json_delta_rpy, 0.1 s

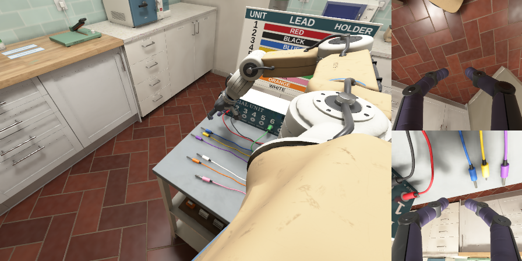R 346 -623 86, 42 -18 -89, 39 92 -1, 24, tips 0 -21 146, 0 20 147. L 325 294 188, 8 5 -100, -51 86 0, 25, tips 0 21 146, 0 -20 147. Base. Head -55 44. Camera 65 -69 592, 41 -59 -70, -82 -57 0

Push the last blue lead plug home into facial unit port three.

{"right": {"position": {"x": 0.1, "y": 5.6, "z": -3.7}, "rotation": {"roll": 0.1, "pitch": -0.2, "yaw": 3.6}}}
